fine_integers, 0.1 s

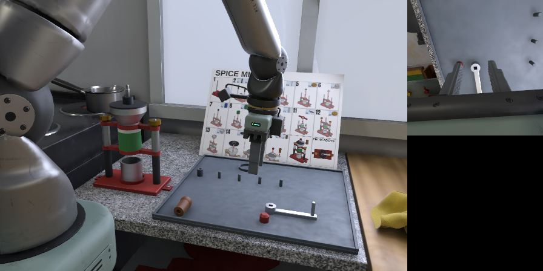R 442 -253 117, 1 6 -100, 100 -5 0, 41. Camera -289 -352 414, 91 27 -30, 29 -96 1
44154,-25343,11748,-22527,-21334,-671,4052

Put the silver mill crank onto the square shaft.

43712,-28400,9654,-22258,-22036,-154,4052
